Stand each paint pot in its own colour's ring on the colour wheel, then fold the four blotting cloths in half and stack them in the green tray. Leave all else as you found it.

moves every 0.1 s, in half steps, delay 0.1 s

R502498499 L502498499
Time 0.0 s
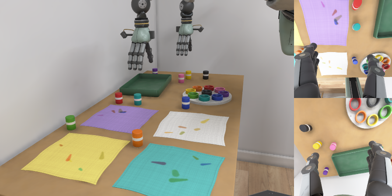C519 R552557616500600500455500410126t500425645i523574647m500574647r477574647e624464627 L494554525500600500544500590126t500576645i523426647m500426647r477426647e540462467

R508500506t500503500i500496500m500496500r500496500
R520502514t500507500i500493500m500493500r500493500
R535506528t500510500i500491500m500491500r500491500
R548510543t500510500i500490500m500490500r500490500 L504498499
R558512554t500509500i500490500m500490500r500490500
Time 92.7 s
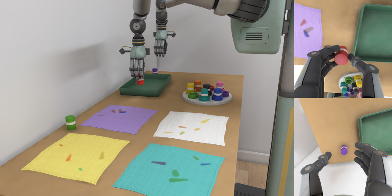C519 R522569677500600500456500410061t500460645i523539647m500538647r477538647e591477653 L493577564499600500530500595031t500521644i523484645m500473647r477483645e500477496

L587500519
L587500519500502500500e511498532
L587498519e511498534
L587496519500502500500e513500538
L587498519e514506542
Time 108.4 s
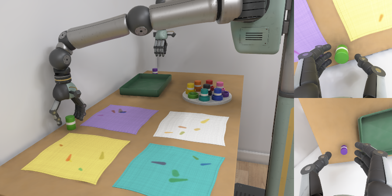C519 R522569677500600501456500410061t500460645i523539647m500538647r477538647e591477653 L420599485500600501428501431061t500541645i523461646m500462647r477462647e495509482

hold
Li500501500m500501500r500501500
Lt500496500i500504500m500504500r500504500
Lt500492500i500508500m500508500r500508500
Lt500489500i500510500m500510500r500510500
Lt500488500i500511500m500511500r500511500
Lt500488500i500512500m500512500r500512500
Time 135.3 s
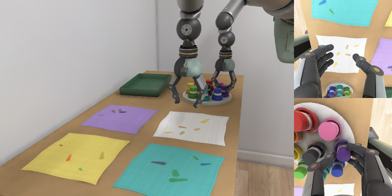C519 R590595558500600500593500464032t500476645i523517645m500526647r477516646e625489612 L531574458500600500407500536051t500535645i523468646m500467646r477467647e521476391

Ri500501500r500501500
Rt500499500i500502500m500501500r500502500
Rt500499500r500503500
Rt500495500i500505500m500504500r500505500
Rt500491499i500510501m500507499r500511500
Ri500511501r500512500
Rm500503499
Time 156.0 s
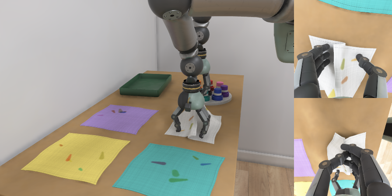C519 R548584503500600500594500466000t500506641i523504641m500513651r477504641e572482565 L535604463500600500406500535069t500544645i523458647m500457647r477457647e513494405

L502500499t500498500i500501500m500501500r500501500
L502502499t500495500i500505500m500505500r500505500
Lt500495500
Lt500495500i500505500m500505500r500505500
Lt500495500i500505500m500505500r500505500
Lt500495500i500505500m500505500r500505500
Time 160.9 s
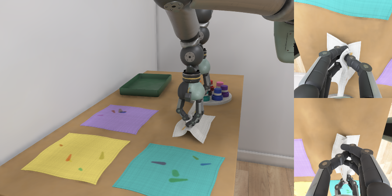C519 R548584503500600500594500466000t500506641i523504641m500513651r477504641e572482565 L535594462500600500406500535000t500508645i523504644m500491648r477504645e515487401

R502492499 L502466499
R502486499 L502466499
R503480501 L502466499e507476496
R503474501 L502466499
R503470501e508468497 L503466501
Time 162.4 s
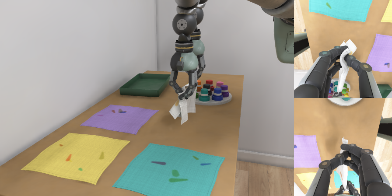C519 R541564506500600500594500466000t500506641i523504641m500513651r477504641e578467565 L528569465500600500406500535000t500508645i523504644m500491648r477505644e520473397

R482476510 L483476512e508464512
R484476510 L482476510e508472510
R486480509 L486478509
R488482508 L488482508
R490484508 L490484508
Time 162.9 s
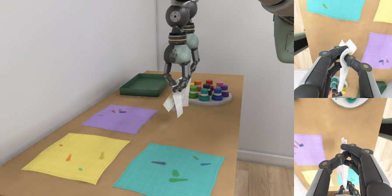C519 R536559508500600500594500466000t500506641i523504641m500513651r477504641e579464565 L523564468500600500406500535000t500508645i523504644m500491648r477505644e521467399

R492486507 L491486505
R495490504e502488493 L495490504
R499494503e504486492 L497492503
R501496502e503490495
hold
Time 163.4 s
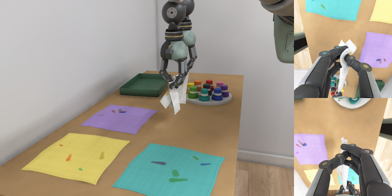C519 R534557509500600500594500466000t500506641i523504641m500513651r477504641e580461563 L521562469500600500406500535000t500508645i523504644m500491648r477505644e521466399

R503498501
hold
hold
hold
hold
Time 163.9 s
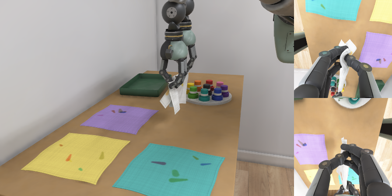C519 R534557509500600500594500466000t500506641i523504641m500513651r477504641e580461563 L521562469500600500406500535000t500508645i523504644m500491648r477505644e521466399

hold
hold
B504497500
B513490500
B525481500
B535473500
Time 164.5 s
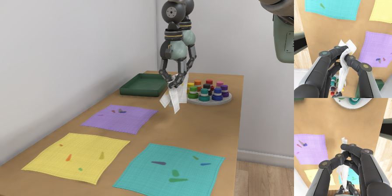C519 R533556512500600501594501466000t500506641i523504641m500513651r477504641e577461569 L519561471500600501406500535000t500508645i523504644m500491648r477505644e518466405

B543468500
B548464500
B549463500
B547464500
B543467500
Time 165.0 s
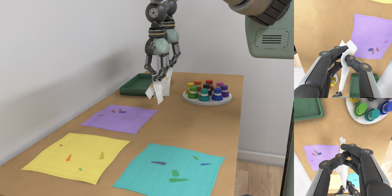C519 R518557541500600500594500466000t500506641i523504641m500513651r477504641e562461597 L505562500500600500406500535000t500508645i523504644m500491648r477505644e504466433

B537472500
B529478500
B518486500
B507494500
hold
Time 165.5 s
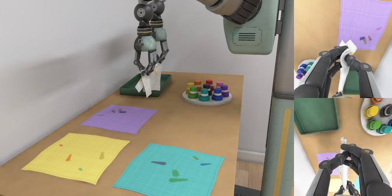C519 R509557559500600500594500466000t500506641i523504641m500513651r477504641e555461612 L496562519500600499406501535000t500508645i523504644m500491648r477505644e497466448

hold
hold
hold
hold
hold
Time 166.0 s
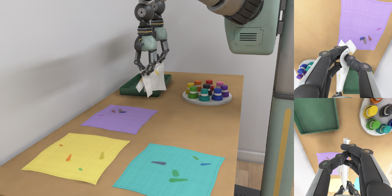C519 R510557558500600500594500466000t500506641i523504641m500513651r477504641e555461612 L496562517500600500406500535000t500508645i523504644m500491648r477505644e497466448

hold
hold
hold
hold
hold
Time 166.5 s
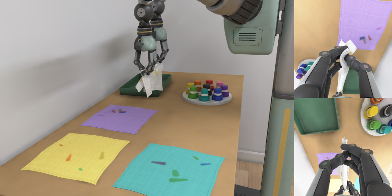C519 R510557558500600500594500466000t500506641i523504641m500513651r477504641e555461612 L496562517500600500406500535000t500508645i523504644m500491648r477505644e497466448

hold
hold
hold
R506498506 L506498506
R510498516 L510498516
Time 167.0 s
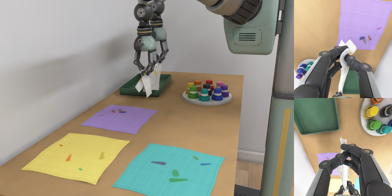C519 R510557558500600500594500466000t500506641i523504641m500513651r477504641e555461612 L496562517500600500406500535000t500508645i523504644m500491648r477505644e497466448

R515498527 L515498525
R518500534 L518498534
R522498541 L523498543
R527498548500498500500 L527498548500498500500
R529498554 L529498554
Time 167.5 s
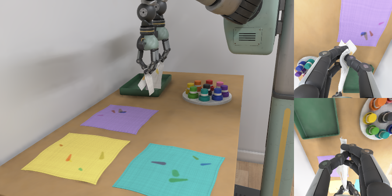C519 R514557566500600500594500466000t500506641i523504641m500513651r477504641e560460621 L500562526500600500406500535000t500508645i523504644m500491648r477505644e495465458

R528498558 L530498557
R531498561 L531498561e498492568
R531498561 L531498561500498500500e500494570
R531498561500498500500 L531498561e501498567
R531500559 L532498559e505498564
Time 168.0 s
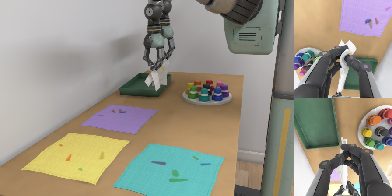C519 R521557582500600500594500467000t500506641i523504641m500513651r477504641e571460634 L508562542500600499406500533000t500508645i523504644m500491648r477505644e494463476

R531500559 L531498559e507498565
R530498557 L531498559503498501500e509500564
R531498559 L530500557
R531498559502498499500e546500531 L530500557
R531498559e548500530 L531498559
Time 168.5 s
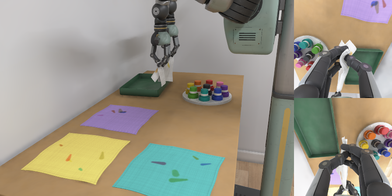C519 R529557599500600500595500468000t500506641i523504641m500513651r477504641e584461645 L516562558500600500405500532000t500508645i523504644m500491648r477505644e497463493

R530498557e549506532 L530498557500498500500
R529504556e544510530 L529504556
R527510556e543514528 L529510556
R525518555500498500500e541518526 L527518554
R525528551e533522523 L523528549
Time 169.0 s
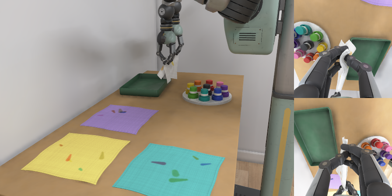C519 R536559615500600500595500469000t500506641i523504641m500513651r477504641e597464653 L524563574500600500405500531000t500508645i523504644m500491648r477505644e503465510

R520534540 L518536540502498499500
R514540529 L515540531
R508538518 L509538520
R506532513 L506532511
R505522509 L504524507501500502500
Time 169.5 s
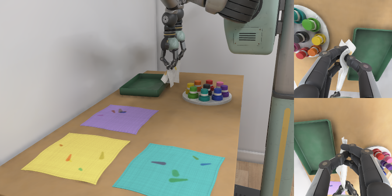C519 R540569625500600500595500469000t500506641i523504641m500513651r477504641e601470657 L527574584501600500405501531000t500508645i523504644m500491648r477505644e505473519

R505516503 L503516503
R502508499 L503508501
R501500497500498500500
hold
L501498496
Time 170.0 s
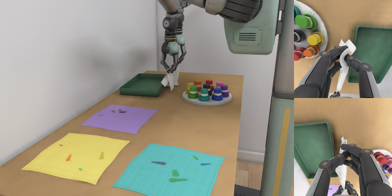C519 R541572626500600500595500470000t500506641i523504641m500513651r477504641e601472657 L528577585500600500405500531000t500508645i523504644m500491648r477505644e506474521

hold
hold
R499498498 L501498496
R499496496 L500498494
hold
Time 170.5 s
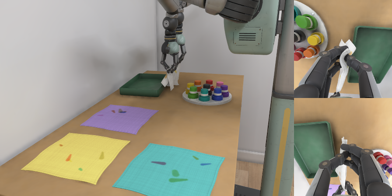C519 R541572626500600500595500470000t500506641i523504641m500513651r477504641e601471657 L528577585500600500405500531000t500508645i523504644m500491648r477505644e506474520

hold
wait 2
Li500497500r500497500
hold
Li500497500r500497500
Li500497500r500497500
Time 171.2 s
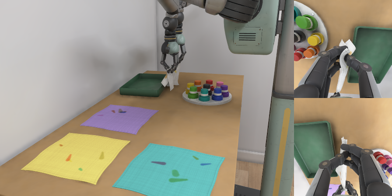C519 R541571626500600500595500470000t500506641i523504641m500513651r477504641e601471657 L528577585500600500405500531000t500507645i523502644m500491648r477502644e506474520

Li500497500r500497500
Li500497500r500497500
Li500496500r500497500
Li500496500r500497500
Li500495501r500497500
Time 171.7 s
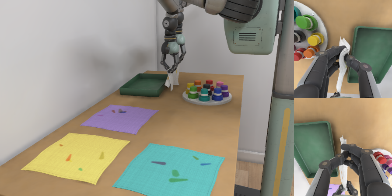C519 R541571626500600500595500470000t500506641i523504641m500513651r477504641e601471657 L528577585500600500405500531000t500507644i523498643m500491649r477498644e506474520

Li500495501r500496500
Li500494501r500496500
Li500494501r500495501
Li500494502r500495501
Li500494502r500494501
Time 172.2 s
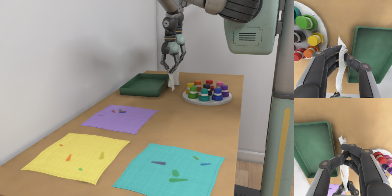C519 R541571626500600500595500470000t500506641i523504641m500513651r477504641e601471657 L528577585500600500405500531000t500507644i523490645m500491649r477493645e506474520

Li500494501r500494501
Li500495501r500494501
Li500496500r500494501
hold
hold
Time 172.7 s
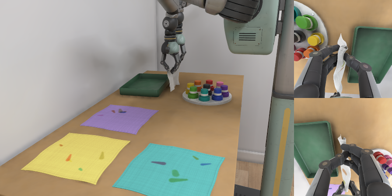C519 R541571626500600500595500470000t500506641i523504641m500513651r477504641e601471657 L528577585500600500405500531000t500507644i523483646m500491649r477484646e506474520

hold
R497500499 L499500498
R496500499 L497500499
R492500501 L493502498
R490502501 L489502499
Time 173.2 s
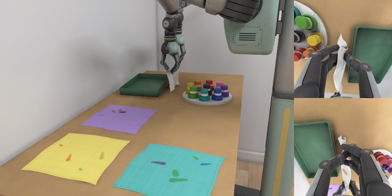C519 R540572626500600500595500470000t500506641i523504641m500513651r477504641e600472657 L527577585500600500405500531000t500507644i523482646m500491649r477482646e505474520

R486502503 L485502501
R482504504 L484502501
R479504505 L482504502
R477504506 L480506503
R475506506 L478506503
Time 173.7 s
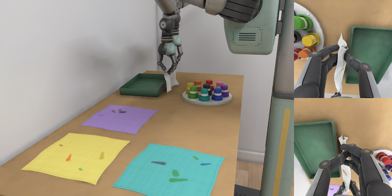C519 R535573628500600500595500470000t500506641i523504641m500513651r477504641e596472656 L523578586500600500405500531000t500507644i523482646m500491649r477482646e505475520

R475506506 L478506503
R475506506e475500489 L478506503
R475508506e475500489 L480506503
R477508506 L480506503
R477508506 L480508503
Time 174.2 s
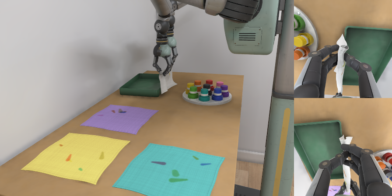C519 R528576630500600500595500470000t500506641i523504641m500513651r477504641e590473653 L516580587500600500405500531000t500507644i523482646m500491649r477482646e505477521

R477510506 L480508503
R477512506 L480508503
R477512506 L479510505
R477512506 L479510505
R479512505 L480510504
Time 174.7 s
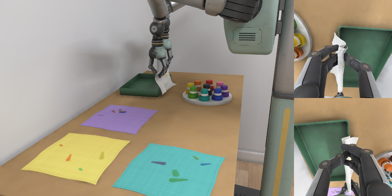C519 R521579633500600500595500470000t500506641i523504641m500513651r477504641e585475651 L510583589500600500405500531000t500507644i523482646m500491649r477482646e505479522

R479512505 L482510502
R478514503 L482512502
R480516503 L482512502
R480516504e479528494 L482514504
R480516504e482534498 L482514504
